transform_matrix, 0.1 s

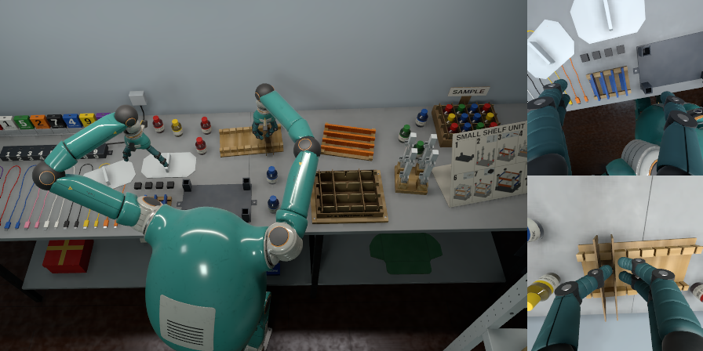R 620 -20 99, -3 5 -100, -34 94 6, 8, tips 0 -13 145, 12 12 146, -12 12 147. L 294 327 248, 0 0 -100, 0 -100 0, 126, tips 0 75 145, 12 -74 147, -12 -74 147. Base. Camera -523 -407 1551, 54 19 -82, 26 -96 -5
right matrix: -0.941 -0.338 -0.031 0.620 -0.339 0.939 0.052 -0.020 0.012 0.059 -0.998 0.099; gripper: 0.008; thumb: 0.000 -0.013 0.145; index: 0.012 0.012 0.146; middle: -0.012 0.012 0.147
left matrix: 1.000 0.000 0.000 0.294 0.000 -1.000 0.001 0.327 0.000 -0.001 -1.000 0.248; gripper: 0.126; thumb: 0.000 0.075 0.145; index: 0.012 -0.074 0.147; middle: -0.012 -0.074 0.147
base: 0.000 0.000 0.000

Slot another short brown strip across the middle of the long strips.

right matrix: -0.941 -0.338 -0.025 0.622 -0.338 0.939 0.053 -0.020 0.006 0.059 -0.998 0.097; thumb: 0.000 -0.012 0.145; index: 0.012 0.011 0.146
left matrix: 1.000 0.000 0.000 0.294 0.000 -1.000 0.000 0.326 0.000 0.000 -1.000 0.249
